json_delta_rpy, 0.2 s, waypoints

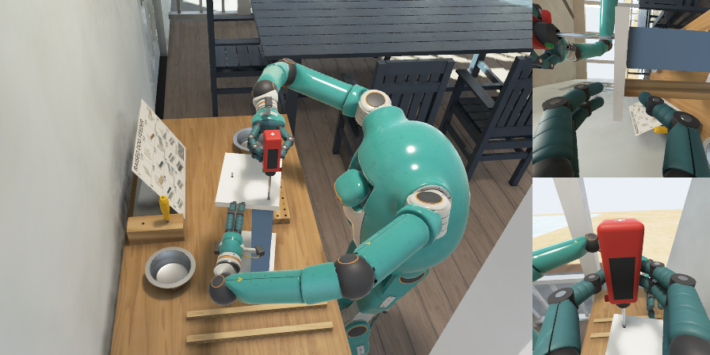R 417 86 538, 4 99 -15, 100 -4 2, 35, tips 0 -25 144, 12 27 146, -12 27 146. L 507 134 369, -22 -98 0, 0 0 -100, 49, tips 0 33 145, 12 -33 147, -12 -32 147. Base. Camera 566 958 1283, -11 -72 -68, -99 12 4

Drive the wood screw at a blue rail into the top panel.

{"right": {"position": {"x": 2.0, "y": 1.4, "z": -14.7}, "rotation": {"roll": -1.2, "pitch": 0.5, "yaw": -0.1}, "grip": 0.16, "thumb": {"thumb_x": 0.0, "thumb_y": 36.9, "thumb_z": -19.0}, "index": {"index_x": 0.0, "index_y": -31.1, "index_z": -12.0}, "middle": {"middle_x": 0.0, "middle_y": -30.1, "middle_z": -11.0}}, "left": {"position": {"x": 1.8, "y": 0.6, "z": -0.3}, "rotation": {"roll": -0.5, "pitch": -0.4, "yaw": 0.2}, "thumb": {"thumb_x": 0.0, "thumb_y": -0.2, "thumb_z": -0.2}, "index": {"index_x": 0.0, "index_y": 0.2, "index_z": 0.1}, "middle": {"middle_x": 0.0, "middle_y": -0.3, "middle_z": 0.1}}, "base": {"forward": 1.0, "left": -0.1, "turn_left": 0.0}}
